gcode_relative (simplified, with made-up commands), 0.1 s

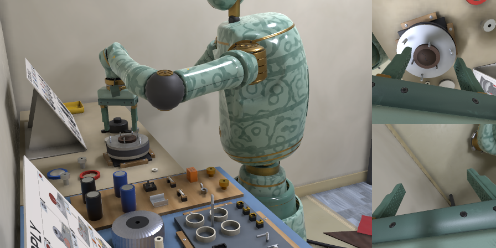R 34 -523 752, -2 -1 -100, 0 100 -1, 110. L 479 217 930, 0 1 -100, 99 -14 0, 76. Base. Camera 269 1375 1328, 1 -95 -32, -100 0 -3

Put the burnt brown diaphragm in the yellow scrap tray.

T2 G91 G1 X-3.2 Y-4.7 Z-0.1
